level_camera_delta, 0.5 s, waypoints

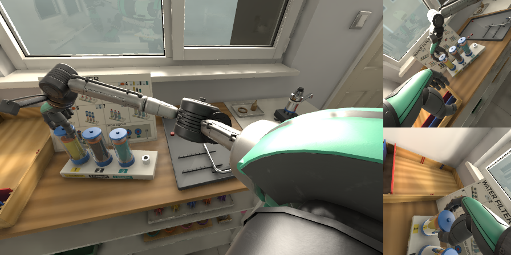R -393 367 395, 1 100 0, -87 1 49, 49, tips 14 15 124, 25 79 125, 7 80 125, -10 43 56, -22 42 51. L -439 280 130, 1 100 0, -16 0 -99, 50, tips 15 -14 124, 21 -79 125, 4 -79 125, -12 -80 122, -27 -82 109. Base. Head -45 37. Camera 542, 3 64 77, 100 -5 0

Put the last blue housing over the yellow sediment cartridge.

R499502500500622500485t501508499i499497500m499496499r500500500l500500500 L500500501500500500501t500500500i500500500m500499500l500499500 B500500500
